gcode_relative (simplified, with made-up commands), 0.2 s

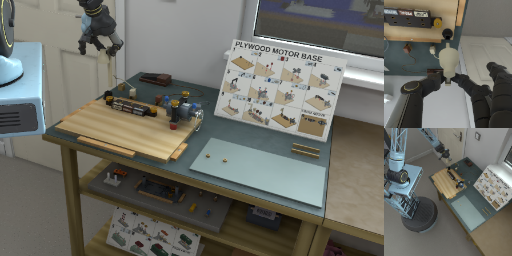R 390 558 198, 29 40 -87, -77 64 3, 5, tips 0 -15 175, 30 95 176, 0 13 177, -30 95 176. Base. Camera 206 -774 615, 33 81 -48, 94 -33 8

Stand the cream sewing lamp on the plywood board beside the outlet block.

G91 G1 X-4.5 Y-6.2 Z-4.0 A-0.3 B0.3 C0.0 S0.0
